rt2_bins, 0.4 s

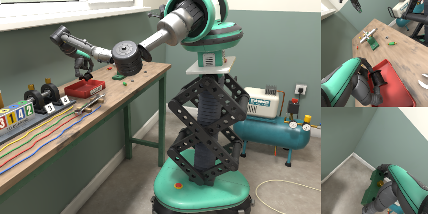R 386 -490 932, -1 0 -100, 1 -100 0, 96, tips 15 -9 123, 21 113 120, 5 110 125, -12 103 122, -29 104 103. L 507 280 876, 0 -1 -100, 2 100 -1, 26, tips 17 -19 107, 16 -74 107, 6 -46 63, -10 -43 56, -22 -42 51. Base. Camera -218 1233 1227, 32 -86 -40, -94 -35 1

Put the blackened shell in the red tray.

0 128 128 128 128 128 128 15 128 128 128 128 128 128 128 128 128 128 128 128 128 128 128 128 130 128 128 128 125 227 128 128 128 128 128 128 128 128 128 128 128 128 128 128 128 128 128 128
